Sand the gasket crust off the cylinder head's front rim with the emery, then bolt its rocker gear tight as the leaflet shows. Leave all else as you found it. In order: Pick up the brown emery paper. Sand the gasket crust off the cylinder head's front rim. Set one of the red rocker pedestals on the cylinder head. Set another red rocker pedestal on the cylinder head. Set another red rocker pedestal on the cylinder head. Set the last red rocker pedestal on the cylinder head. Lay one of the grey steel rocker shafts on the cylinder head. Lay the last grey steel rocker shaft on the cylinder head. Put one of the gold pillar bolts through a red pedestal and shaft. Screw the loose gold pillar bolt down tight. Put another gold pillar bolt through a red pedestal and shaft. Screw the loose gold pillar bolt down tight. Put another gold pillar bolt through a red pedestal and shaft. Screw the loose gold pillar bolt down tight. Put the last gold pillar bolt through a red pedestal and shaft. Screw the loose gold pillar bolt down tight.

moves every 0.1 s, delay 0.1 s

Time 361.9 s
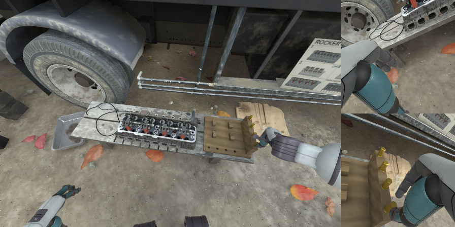C554 R624674321503600504565495576010t521537653i523580654m509554592e668560222 L390672251500600501508501400119t521513652i530370654m506370654e390579116 E494555

R501512500
hold
R500502500
hold
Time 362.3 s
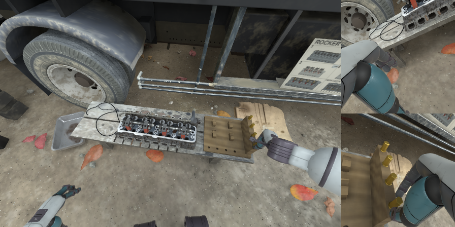C554 R625679321504600504564495576011t521536653i523580654m509554593e667566220 L390672251500600501508501400119t521513652i530370654m506370654e390579116 E494555

Rt500501500
Rt500504500i500497500
hold
Rt500504500
Rt500504500i500497500
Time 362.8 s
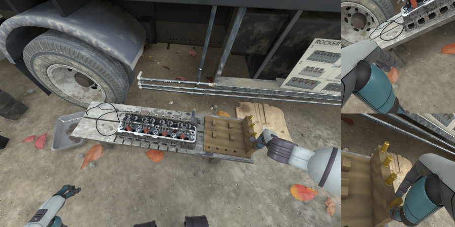C554 R624679321504600504564495576007t521539653i523578654m509554593e667566220 L390672251500600501508501400119t521513652i530370654m506370654e390579116 E494555

Ri500497500
Rt500504500
Rt500499500i501496500
Rt501512496i502488496m500500498
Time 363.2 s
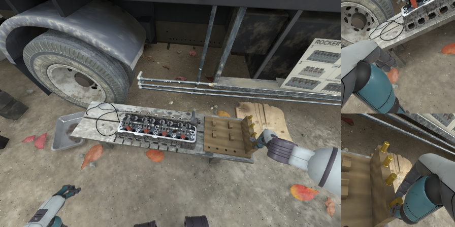C554 R624679321504600504564495576003t522542653i524576655m509554593e667566220 L390672251500600501508501400119t521513652i530370654m506370654e390579116 E494555

Rt503526490i505475490m500499496
Rt505538483i507466483
Ri506467484m500500496
Ri505467484m500500496
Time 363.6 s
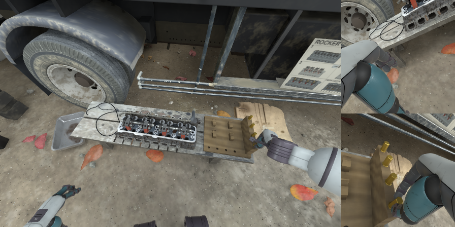C554 R624679321504600504564495576000t520544652i525573654m509554590e667566220 L390672251500600501508501400119t521513652i530370654m506370654e390579116 E494555

Rt507536484m500500496
R500499500m500500496
R500493500
R500484500t508536484m500500496
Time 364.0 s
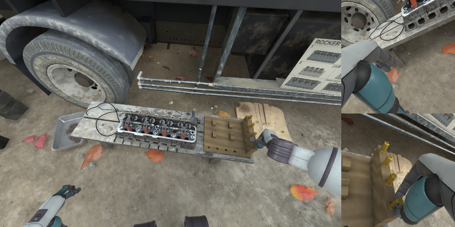C554 R624679321503600504564495576000t520544652i524573654m509554585e667566220 L390672251500600501508501400119t521513652i530370654m506370654e390579116 E494555

R500473500e509464515
R500466500m500500496
R500461501
R498460501e503427541
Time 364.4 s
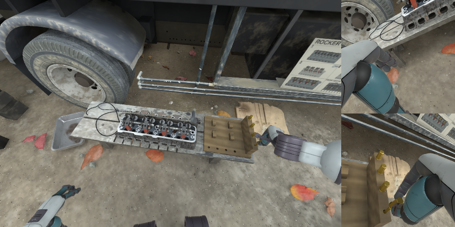C554 R625667321504600504564494576000t520544652i524573654m509554581e670552225 L390671251500600501508501400119t521513652i530370654m506370654e390579116 E494555

R496458501m500502498e497423543 Le500500501
R492453500e492425537
R483452499e491441525
R469459498e495476511
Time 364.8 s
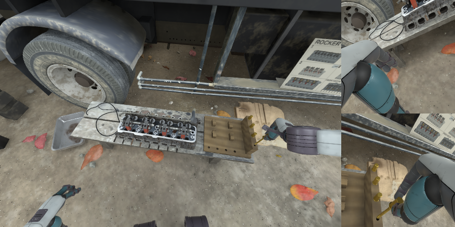C554 R622649321504600505564494576000t520544652i524573654m509556578e669522242 L390672251500600501508501400119t521513652i530370654m506370654e390579116 E494555

R463471499499499500500e501510498
R471485500e505528490
R480496502499498500500e507536487
R485500502500497500500t509536483e506543480
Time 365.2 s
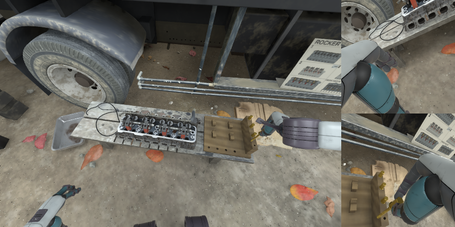C554 R610639321504600504564495577000t520544652i524573654m509556578e669521243 L390672251500600501508501400119t521513652i530370654m506370654e390579116 E494555

R486499502e505555470
R486498502500498500500e501568464
R486499502500498500500e498565467
R484500502500497500500e493554480
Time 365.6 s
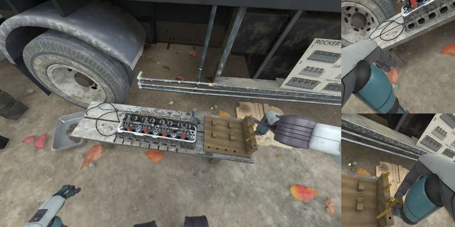C554 R604638322504600503561495579000t520544652i524573654m509556578e671544231 L390672251500600501508501400119t521513652i530370654m506370654e390579116 E494555

R477500504501496500500
R469500506501495500500
R465501507500494500500
R458501508500493500500
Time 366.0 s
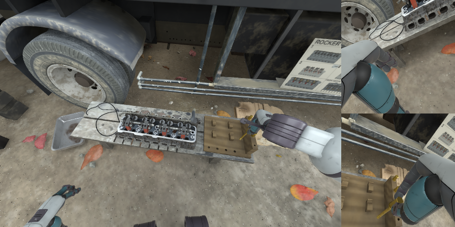C554 R593638324504600504556495583000t520544652i524573654m509556578e666567226 L390671251500600501508501400119t521513652i530370654m506370654e390579116 E494555

R450501509500492501500
R446500510500491501500e468555523
R446500511500491500500e466549527
R446500510500491500500e464544528
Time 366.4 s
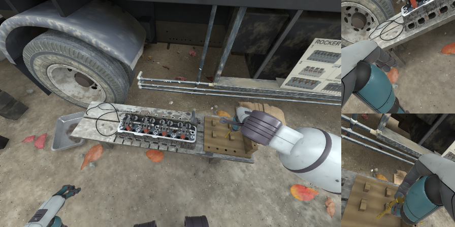C554 R572638328503600504545495589000t520544652i524573654m509556578e655591233 L390671251500600501508501400119t521513652i530370654m506370654e390579116 E494555

R446501510500491501500e463540528
R446501510500491501500e462535529
R446500510500491500500t510536484e461532530
R446500511500490500500e460528530
